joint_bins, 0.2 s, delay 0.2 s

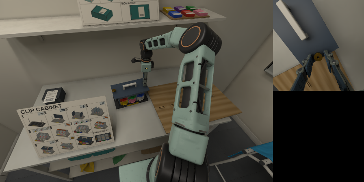R joints 32 53 41 80 -37 61 -64, 612 -75 150, 0 0 -100, 98 -18 0, 36. Torso joints 424. Base. Head -12 47. Camera -2 118 740, 66 -14 -73, -21 -98 0

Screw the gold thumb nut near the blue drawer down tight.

136 137 145 127 111 137 46 67 128 128 128 128 128 128
